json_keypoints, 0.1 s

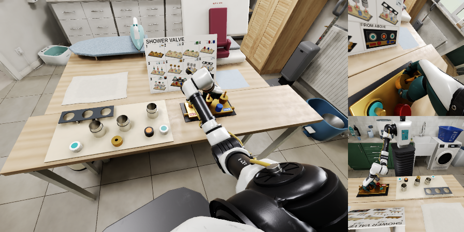R 492 -492 59, 0 1 -100, 16 -99 -1, 38, tips 16 20 124, 24 73 125, 6 74 125, -10 42 56, -22 41 51. Base. Camera 82 -41 630, 54 -32 -78, -48 -88 2
{"arm": {"points": [491.8, -493.5, 179.4, 487.3, -463.7, 59.7, 496.9, -521.2, 59.2], "thumb": [15.8, 20.1, 124.4], "index": [24.1, 73.1, 125.3], "middle": [6.4, 73.7, 125.5], "ring": [-10.0, 42.3, 56.2], "little": [-21.6, 41.5, 51.0]}, "base": [0.0, 0.0, 0.000]}

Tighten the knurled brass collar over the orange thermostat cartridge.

{"arm": {"points": [491.2, -493.5, 179.3, 498.1, -473.0, 59.3, 484.0, -513.7, 59.3], "thumb": [17.9, 50.1, 115.4], "index": [22.1, 59.4, 122.3], "middle": [5.6, 59.0, 120.7], "ring": [-10.1, 42.8, 56.0], "little": [-21.1, 41.0, 51.5]}, "base": [-0.1, 0.0, 0.000]}
